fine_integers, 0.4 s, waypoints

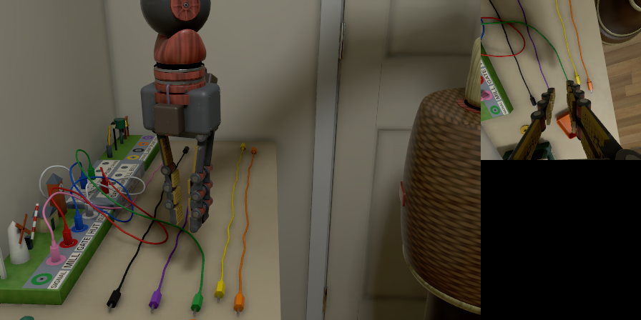R 536 332 124, 1 -1 -100, -99 11 -1, 21. Base. Camera 342 902 433, 19 -91 -36, -98 -20 -1
53575,33241,12449,-20909,23447,-151,2129,0,0,0

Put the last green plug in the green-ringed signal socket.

51500,35697,5457,-23137,20381,870,2129,18,1,-1
